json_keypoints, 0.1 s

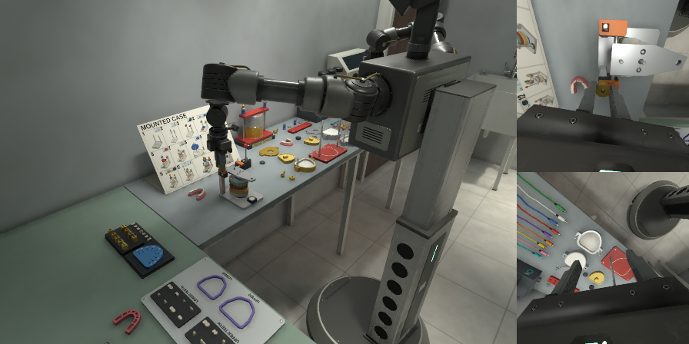R 435 -368 252, 0 0 -100, -85 53 0, 81. L 502 447 142, 0 0 -100, -100 8 0, 24. Base. Camera -458 1040 755, 67 -55 -50, -63 -78 0
{"right": {"points": [434.7, -368.2, 371.8, 477.7, -395.0, 251.9, 392.3, -341.1, 251.7]}, "left": {"points": [502.2, 447.2, 262.0, 480.2, 449.1, 142.0, 524.3, 445.4, 142.0]}, "base": [0.0, 0.0, 0.000]}

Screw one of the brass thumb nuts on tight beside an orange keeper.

{"right": {"points": [434.5, -367.9, 371.0, 477.4, -394.7, 251.1, 392.1, -340.8, 251.0]}, "left": {"points": [502.1, 447.2, 260.9, 493.2, 451.5, 140.9, 511.3, 443.0, 140.9]}}
